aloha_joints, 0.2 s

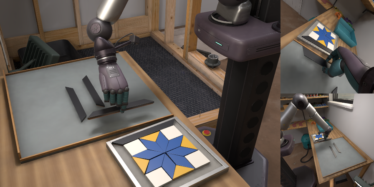R joints 9 52 14 92 40 44 -120, 530 122 70, 0 0 -100, 2 100 0, 10, tips 15 29 124, 15 64 125, 7 44 65, -10 41 59, -22 40 53. Torso joints 692. Base. Camera 794 858 650, -34 -75 -57, -91 41 0
[0.152, 0.901, 0.236, 1.611, 0.694, 0.763, -2.098, 0.10, 0.015, 0.029, 0.124, 0.015, 0.064, 0.125, 0.007, 0.044, 0.065, -0.010, 0.041, 0.059, -0.022, 0.040, 0.053, 0.692, 0.000, 0.000, 0.000]

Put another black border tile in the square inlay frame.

[0.024, 0.899, 0.280, 1.629, 0.711, 0.668, -2.012, 0.00, 0.016, 0.037, 0.123, 0.017, 0.056, 0.124, 0.007, 0.044, 0.065, -0.010, 0.041, 0.059, -0.021, 0.040, 0.054, 0.692, 0.000, 0.000, 0.000]
